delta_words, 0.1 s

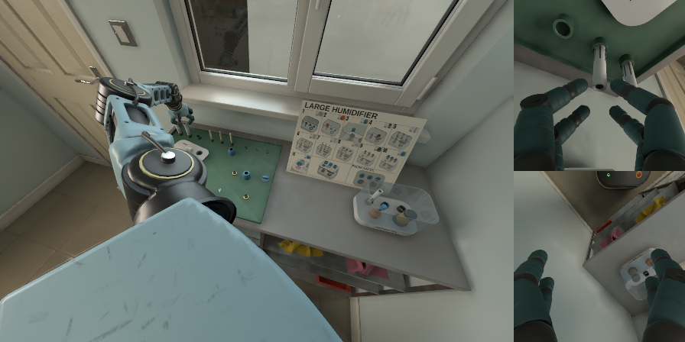R 424 269 -13, 0 100 0, -59 0 81, 112, tips 19 -66 131, 19 66 131, -19 66 131, -19 -66 131. L -361 519 724, -13 88 45, -96 0 -28, 24, tips 18 20 131, 19 -21 131, -19 -19 131, -19 20 131. Base. Head 54 52. Camera 617, 0 79 61, 100 0 0

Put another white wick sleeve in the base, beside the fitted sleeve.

R right 0 tipaway 0 L down 2 away 1 tipaway 0 close 8t500495500i500504500m500506500r500495500 B500500500
